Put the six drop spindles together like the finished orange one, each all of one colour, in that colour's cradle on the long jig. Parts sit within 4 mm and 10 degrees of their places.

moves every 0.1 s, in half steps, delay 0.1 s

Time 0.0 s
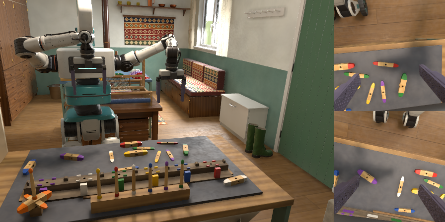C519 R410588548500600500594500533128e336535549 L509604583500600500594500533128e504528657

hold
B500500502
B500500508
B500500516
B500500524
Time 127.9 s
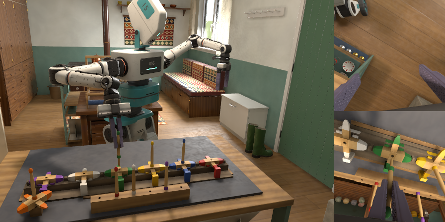C519 R458623473520586454592500540010e378564538 L599604679500600500557500582128e551528737

R502532501
R500538500
R500542500
R500538500
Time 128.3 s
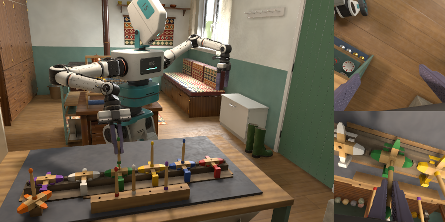C519 R459630473520586454592500540010e378564538 L599604679500600500557500582128e551528737

R500528500
R499516502
R500504500
hold
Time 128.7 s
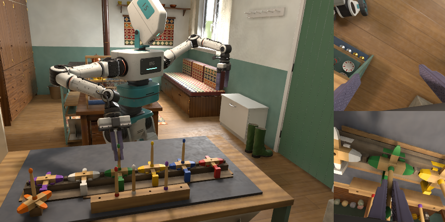C519 R459637473520586454592500540010e379564537 L599604679500600500557500582128e551528737

hold
hold
R500500500500500500528
hold
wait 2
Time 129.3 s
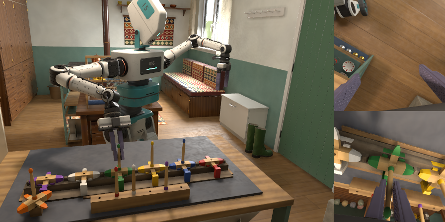C519 R459637473520586454592500540037e379564537 L599604679500600500557500582128e551528737

hold
hold
R501500498
R505498488
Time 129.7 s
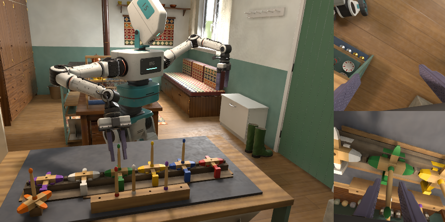C519 R459637473520586454592500540038e379564537 L599604679500600500557500582128e551528737

R511498475
R521496453
R534494435
R542496431500506500500
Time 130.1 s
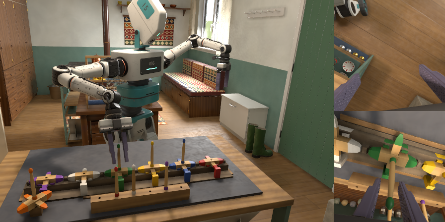C519 R462636465520586454592500540038e383564535 L599604679500600500557500582128e551528737

R546500439500512500500e574488465 Le501500498
R548502452500516500500
R545502462498520499500
R530508470500514500500
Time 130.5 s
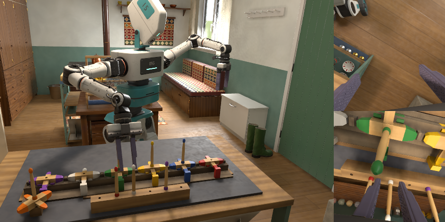C519 R472636453516587453595500531038e398562527 L599604679500600500557500582128e551528737

R516504474
R506502487
R501500496
hold
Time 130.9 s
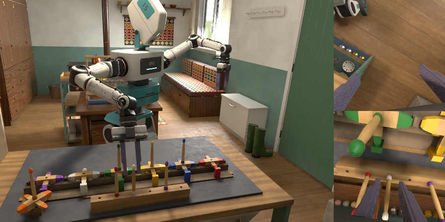C519 R475637449514587452596500527038e407562524 L599604679500600500557500582128e551528737

hold
R502504491
R505506478
R510508466
R512510461
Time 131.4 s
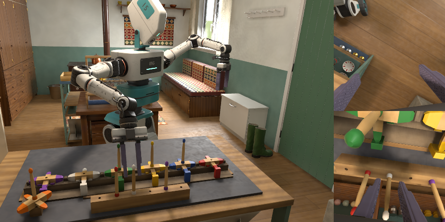C519 R476638444514587452596500527038e411563524 L599604679500600500557500582128e551528737

R511510465
R508506475
R503502487
hold
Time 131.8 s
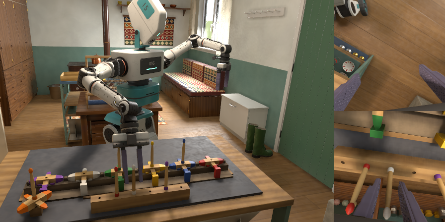C519 R478640439514587452596500527038e416564523 L599604679500600500557500582128e551528737

hold
R500500500500500500462
hold
hold
hold
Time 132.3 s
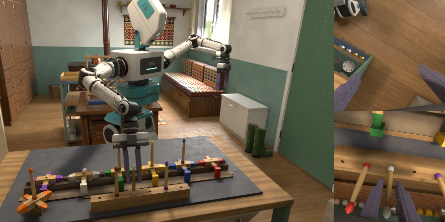C519 R478640439514587452596500528016e417564523 L599604679500600500557500582128e551528737

hold
hold
R500496500
R498482499
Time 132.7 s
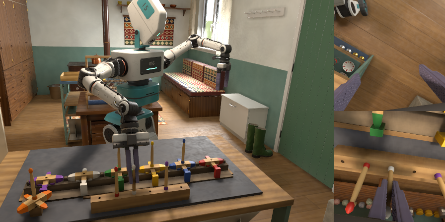C519 R478639439514587452596500528010e417564523 L599604679500600500557500582128e551528737

R498464499
R500442500
R500428503
R495432519e475472505
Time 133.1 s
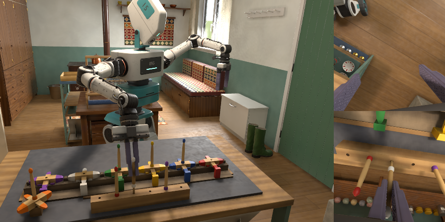C519 R478628439514587452596500528010e415561523 L599604679500600500557500582128e551528737

R485448540
R467466561
R446480567
R417490543
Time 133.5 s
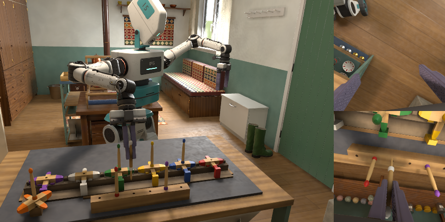C519 R473619449514586451596500528010e405558525 L599604679500600500557500582128e551528737

R393496510
R377502485
R372502479
R378504490
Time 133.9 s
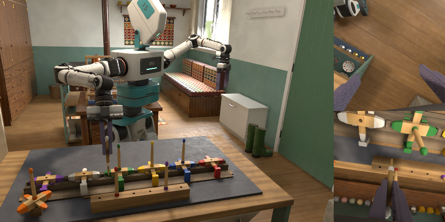C519 R449619450514587452596500528010e386562532 L599604679500600500557500582128e551528737

R391506508499502502500
R420512540e435528555
R446518567e440534559
R469516565
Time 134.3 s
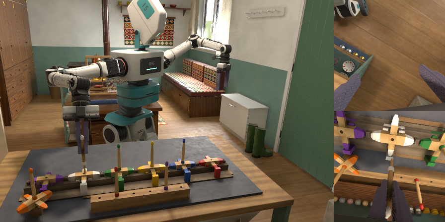C519 R427621458513586451596500527010e368569547 L599604679500600500557500582128e551528737

R486510545
R494506523
hold
hold
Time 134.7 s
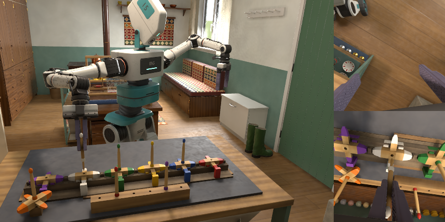C519 R425622464513586451596500527010e365571551 L599604679500600500557500582128e551528737

hold
hold
R500510500
R498522499
R498528499501500498500
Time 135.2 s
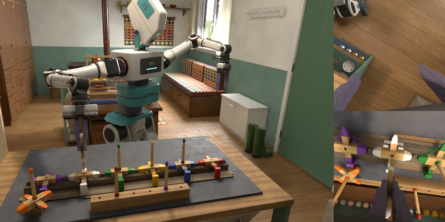C519 R425624464513587452596500527010e365571551 L599604679500600500557500582128e551528737

R500532500
R500538500
R500542500
R500538500
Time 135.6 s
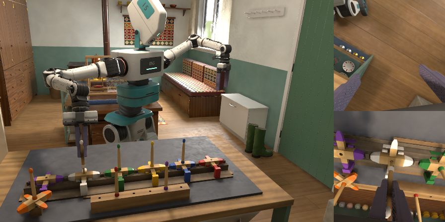C519 R425632464514587452596499527010e365570551 L599604679500600500557500582128e551528737

R500528500
R500514500
hold
hold
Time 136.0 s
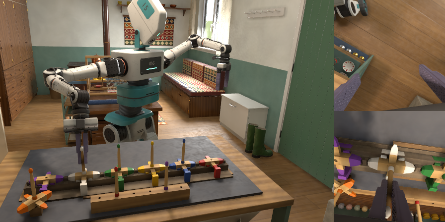C519 R425637464514587452596499527010e365570551 L599604679500600500557500582128e551528737

R500500500500500500528
hold
hold
hold
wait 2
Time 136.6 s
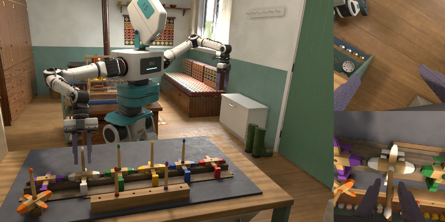C519 R425637464514587452596499527038e365570551 L599604679500600500557500582128e551528737

R501500498
R506498484
R510498466
R517496439
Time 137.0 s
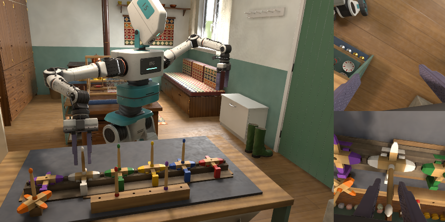C519 R426636461514587452596499527038e366570550 L599604679500600500557500582128e551528737

R529494422
R545494436496500499500
R564496465491500498500
R587500492488500498500
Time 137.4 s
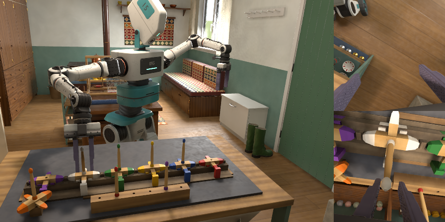C519 R433636448514586451596499527038e376566540 L599604679500600500557500582128e551528737

R607502509484500497500
R606504508485500496500
R587504499490500497500
R557504485494500498500
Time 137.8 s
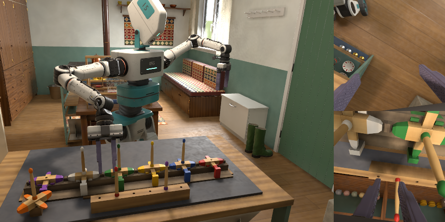C519 R455636448516580442596500527038e385564533 L599604679500600500557500582128e551528737

R529504475496500499500
R511502481
hold
hold
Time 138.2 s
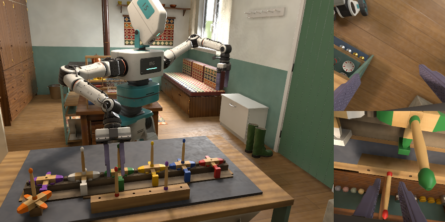C519 R461637444517579440596500527038e393563529 L599604679500600500557500582128e551528737

hold
R502502491e509492495 Le499500502
R505506478
R510506466
R511510462
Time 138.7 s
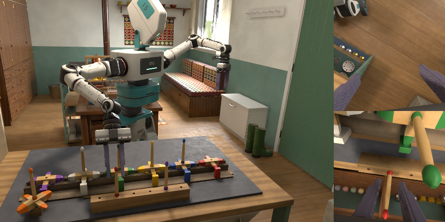C519 R462637442517578440596500527038e395562528 L599604679500600500557500582128e551528737

R511508465
R509504474
R503502487
hold
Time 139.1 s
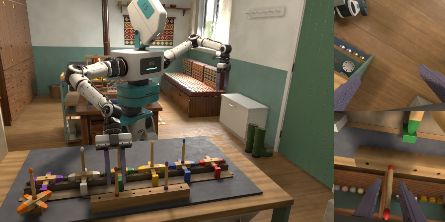C519 R464639435517579441596500527038e402562526 L599604679500600500557500582128e551528737

hold
hold
R500500500500500500462
hold
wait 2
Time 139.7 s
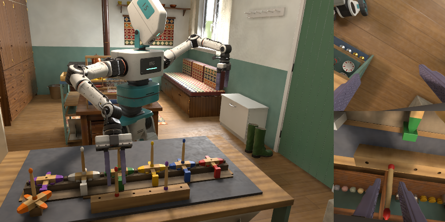C519 R464639434517579440596500527026e403562525 L599604679500600500557500582128e551528737

hold
hold
R500490500
R500476500
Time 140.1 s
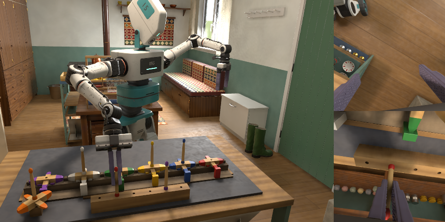C519 R464639434517579440596500527010e403562525 L599604679500600500557500582128e551528737

R500454500
R500436500
R498432509
R494444523
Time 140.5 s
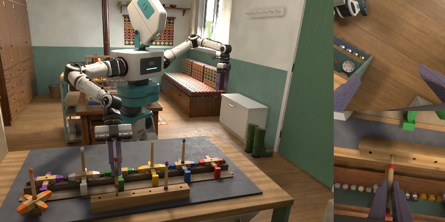C519 R464626435517579441596500527010e399560527 L599604679500600500557500582128e551528737

R490464546
R489484572
R510496579
R549500567
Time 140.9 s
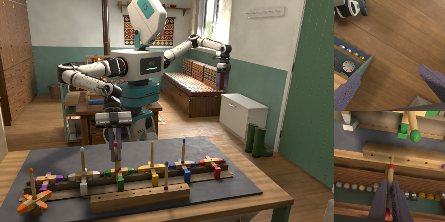C519 R462621447517578440596500527010e391561530 L599604679500600500557500582128e551528737

R586504553e551480480
R612504544
R623498540
R624502541
